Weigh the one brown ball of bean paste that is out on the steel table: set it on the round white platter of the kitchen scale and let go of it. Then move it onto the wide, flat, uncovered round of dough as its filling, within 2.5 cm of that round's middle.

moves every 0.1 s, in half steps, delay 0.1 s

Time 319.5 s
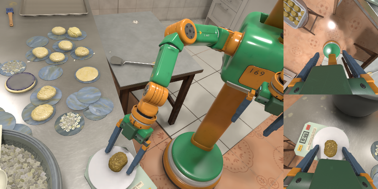C547 R498641312465586462426500567080e538570379 L592611328500600500411500546080e642559322

R513456513
R512468511
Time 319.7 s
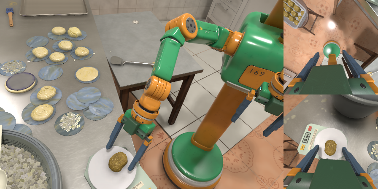C547 R499637313465586462426500568080e538569380 L592611329500600500411500546080e642559322

R507486506
hold
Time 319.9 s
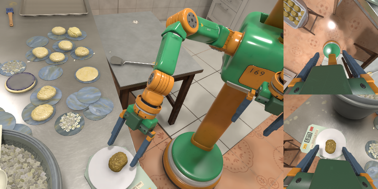C547 R500634314465586462426500567080e539566382 L592611329500600500411500546080e642560322

hold
hold
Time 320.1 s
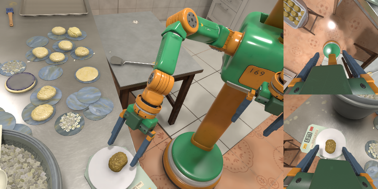C547 R500635314465586462426500567080e539566382 L592611328500600500411500546080e642560322

R500510498
R499522496
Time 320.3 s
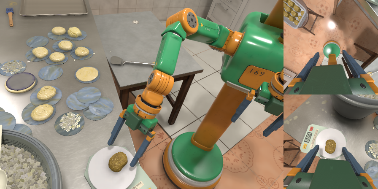C547 R500635314465586462426500568080e539566382 L592611329500600500411500546080e642560322

R497530493
R495534493
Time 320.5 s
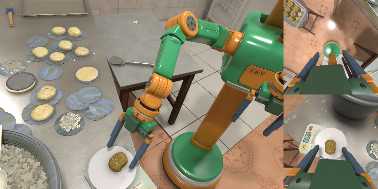C547 R499638313465586462426500568080e538568381 L592611329500600500411500546080e642559322

R497528495
R500518498
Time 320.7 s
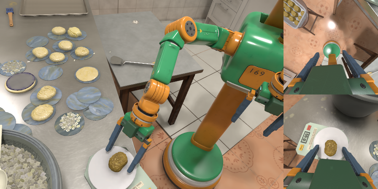C547 R498642312465586462426500567080e538571379 L592611328500600500411500546080e642559322

R502508500
hold
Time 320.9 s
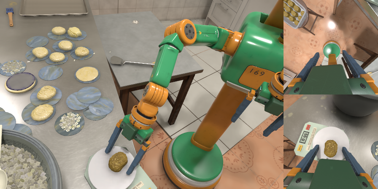C547 R498644312465586462426500567080e538572378 L592611329500600500411500546080e642559322

hold
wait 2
R503498503500500500460
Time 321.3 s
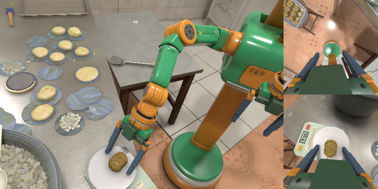C547 R498644312465586462426500567080e538572378 L592611329500600500411500546080e642559322

R503498503500500500460
R504498501500500500460
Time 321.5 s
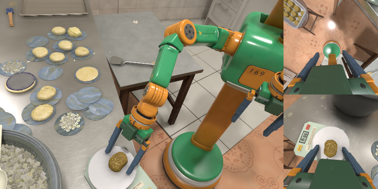C547 R498644312465586462426500567057e538572378 L592611329500600500411500546080e642560322

R504498501500500500481
R503500503500500500497
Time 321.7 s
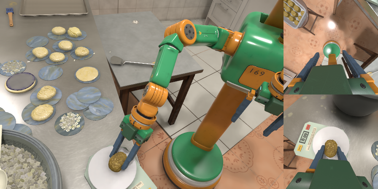C547 R498644312465586462426500567039e538572378 L592611329500600500411500546080e642559322

hold
hold
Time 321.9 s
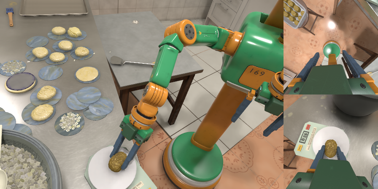C547 R498644312465586462426500567037e538572378 L592611329500600500411500546080e642559322

hold
R502484502
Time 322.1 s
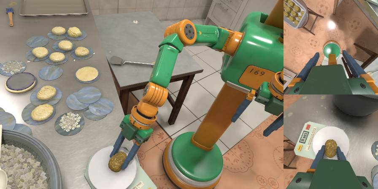C547 R498644312465586462426500567037e538572378 L592611329500600500411500546080e642560322

R501468506
R499464514
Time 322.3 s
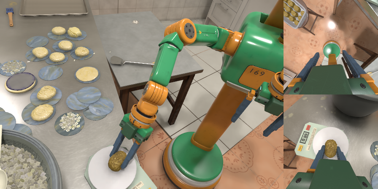C547 R498641312465586462426500567037e538572379 L592611328500600500411500546080e642560322

R498466518
R499480512
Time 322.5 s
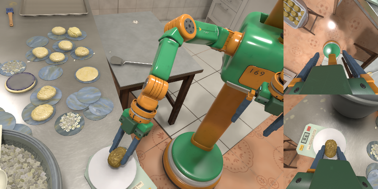C547 R497637314465586462426500567037e538569382 L592611329500600500411500546080e642559322

hold
hold
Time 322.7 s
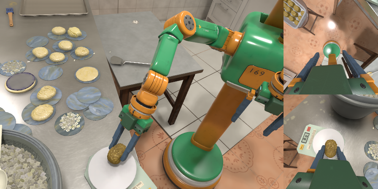C547 R497636315466586462426500567037e538568382 L592611329500600500411500546080e642559322

R504498501
R501496504
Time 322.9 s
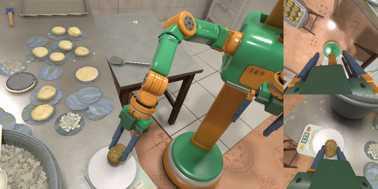C547 R497636314466586462426500567037e538568382 L592611328500600500411500546080e642560322

R495496521500504500500
R486496544500508500500
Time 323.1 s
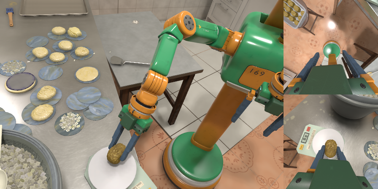C547 R496636316465586463427500568037e537568384 L592611328500600500411500546080e642559322

R474494570500514502500
R465494591500520502500e489480557
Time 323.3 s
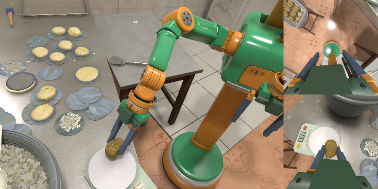C547 R493636323463586464430500572037e536566389 L592611328500600500411500546080e642560322

R463494600500524500500e493482560
R462496604502528500500e495490560
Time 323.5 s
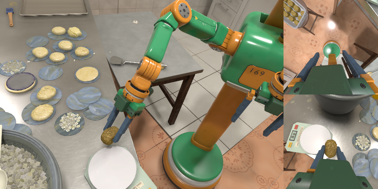C547 R490635332461585466435501576037e535565393 L592611329500600500411500546080e642559322

R462498604502530500500
R460498604502532500500
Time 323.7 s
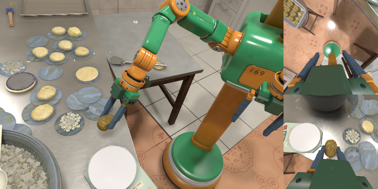C547 R486635343458586470443501582037e534563401 L592611329500600500411500546080e642559322

R460500604502534500500
R462502606502534500500
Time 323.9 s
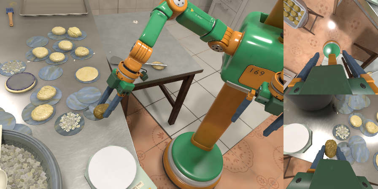C547 R481635354455586475453501588037e534564408 L592611329500600500411500546080e642560322

R462502606502534502500e505506542
R461504608502536502500
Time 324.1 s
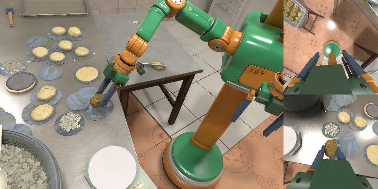C547 R476636368452586482467501594037e535566417 L592611329500600500411500546080e642560322

R461504608504534501500
R462506606504534501500
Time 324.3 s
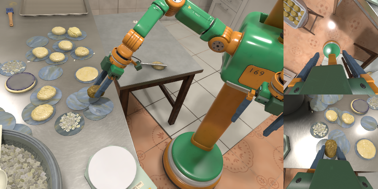C547 R472637380450586488479501598037e535567421 L592611329500600500411500546080e642560322

R462510606502532500500
R462514606502530500500
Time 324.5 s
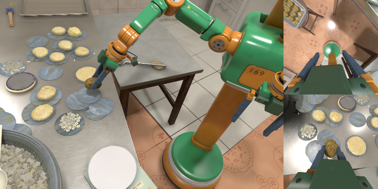C547 R469638388449586493488501599037e536567423 L592611329500600500411500546080e642560322

R464520605502528502500
R467524601502524502500
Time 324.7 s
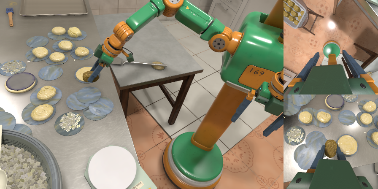C547 R463641402449586499501501600037e536570426 L592611329500600500411500546080e642560322

R470532588504518501500
R476540570504512501500
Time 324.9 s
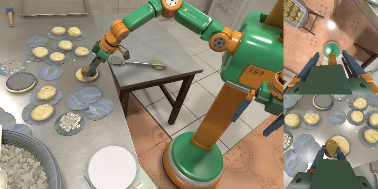C547 R460644411449586503507501600037e535574427 L592611329500600500411500546080e642560322

R488536544
R497524522
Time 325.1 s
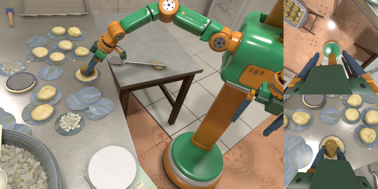C547 R458648416449586504509500600037e535577427 L592611329500600500411500546080e642560322

R500510510502502502500
hold
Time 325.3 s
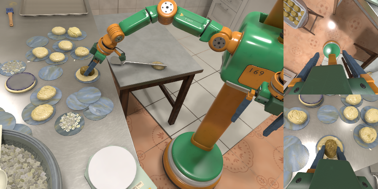C547 R458650417449586505509500600037e534579427 L592611328500600500411500546080e642560321

hold
hold
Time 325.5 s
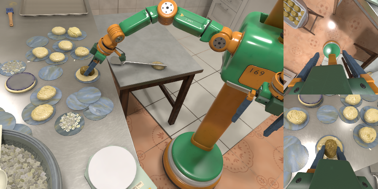C547 R458650417449586505510500600037e534579427 L592611328500600500411500546080e642560322

hold
hold
R504498501500500500540
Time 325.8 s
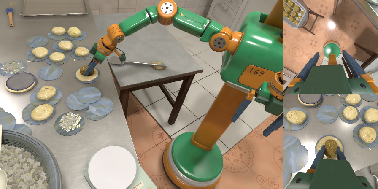C547 R458650417449586505510500600037e534579427 L592611329500600500411500546080e642560322

R504498501500500500540
R504498501500500500533
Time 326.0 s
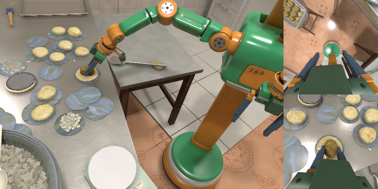C547 R458650417449586505510500600047e534579427 L592611329500600500411500546080e642560322

hold
R504498501
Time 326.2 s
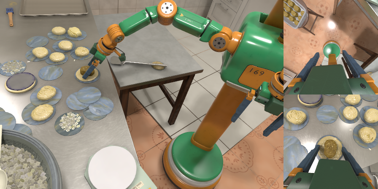C547 R458650417449586505510500600080e534579427 L592611329500600500411500546080e642560322

hold
R504492501
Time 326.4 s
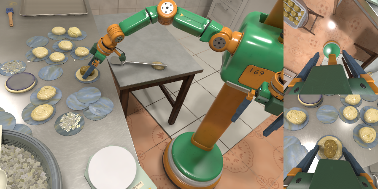C547 R458650417449586505510500600080e534579427 L592611329500600500411500546080e642560322

R506476501
R510456500
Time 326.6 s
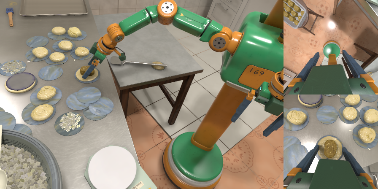C547 R458648417449586505510499600080e535577428 L592611329500600500411500546080e642560322

R515436499e514452501
R521426499
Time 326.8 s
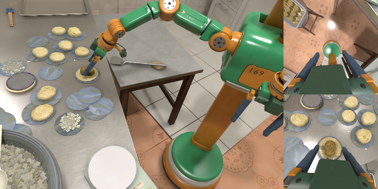C547 R458644417449586505510500600080e535575428 L592611329500600500411500546080e642560322

R529426500
R529436500
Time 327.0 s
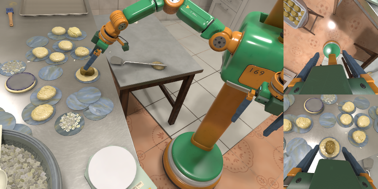C547 R461633417448586505510500600080e539565429 L592611328500600500411500546080e642560321

R523452499
R515472499
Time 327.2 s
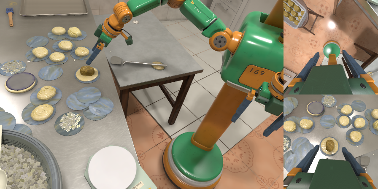C547 R464628417449586505510500600080e542562430 L592611329500600500411500546080e642560322

hold
R504498501
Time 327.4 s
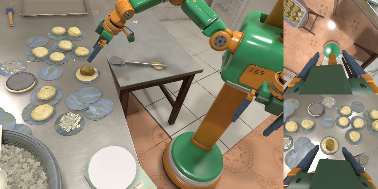C547 R464626417449586505510500599080e542561430 L592611329500600500411500546080e642560322

hold
hold
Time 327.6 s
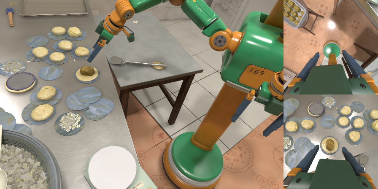C547 R464626417449586505510500599080e542561430 L592611329500600500411500546080e642560322

hold
hold
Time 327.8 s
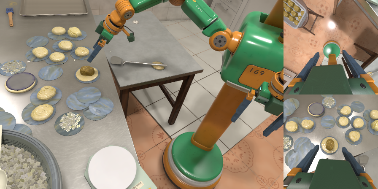C547 R464626417449586505510500599080e542561430 L592611329500600500411500546080e642560322

hold
hold
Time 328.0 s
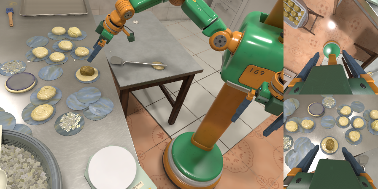C547 R464626417449586505510500600080e542561430 L592611329500600500411500546080e642560322

hold
hold
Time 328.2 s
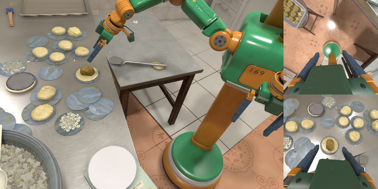C547 R464626417449586505510500600080e542561430 L592611329500600500411500546080e642560322

done
